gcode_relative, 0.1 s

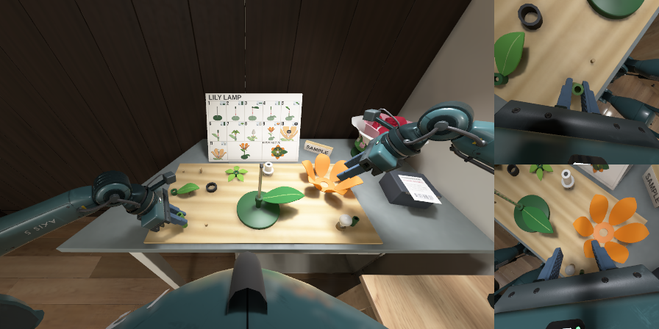R 451 -281 190, 31 35 -88, 77 -64 1, 55. L 378 201 55, 18 -41 -89, -91 -41 0, 16. Base. Head 0 42. Camera 113 0 514, 74 0 -67, 0 -100 0

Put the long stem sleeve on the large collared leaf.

T2 G91 G1 X0.0 Y-0.9 Z10.9 A0.0 B0.0 C0.0 S10.1
